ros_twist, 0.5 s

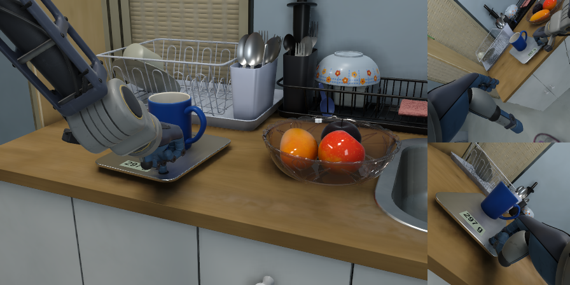R 864 -157 28, 33 9 -94, 94 -3 33, 0, tips 17 37 68, 15 40 105, 5 36 62, -8 34 56. L 641 93 244, 0 0 -100, -100 0 0, 81, tips 13 10 103, 18 -89 104, 3 -89 105, -11 -90 102. Camera 259 -536 340, 85 40 -35, 42 -91 -1

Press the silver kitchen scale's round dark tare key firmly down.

right_twist: {linear: {x: -0.015, y: 0.000, z: 0.059}, angular: {x: 0.00, y: 0.00, z: 0.00}}
right_gripper: {position: 0.000}
right_thumb: {thumb_x: 0.000, thumb_y: 0.000, thumb_z: 0.000}
right_index: {index_x: 0.001, index_y: 0.003, index_z: 0.000}
right_middle: {middle_x: 0.000, middle_y: 0.000, middle_z: 0.000}
right_ring: {ring_x: 0.000, ring_y: 0.000, ring_z: 0.000}
left_twist: {linear: {x: 0.000, y: 0.000, z: 0.000}, angular: {x: 0.00, y: 0.00, z: 0.00}}
left_gripper: {position: 0.081}
left_thumb: {thumb_x: 0.000, thumb_y: 0.000, thumb_z: 0.000}
left_index: {index_x: 0.000, index_y: 0.000, index_z: 0.000}
left_middle: {middle_x: 0.000, middle_y: 0.000, middle_z: 0.000}
left_ring: {ring_x: 0.000, ring_y: 0.000, ring_z: 0.000}
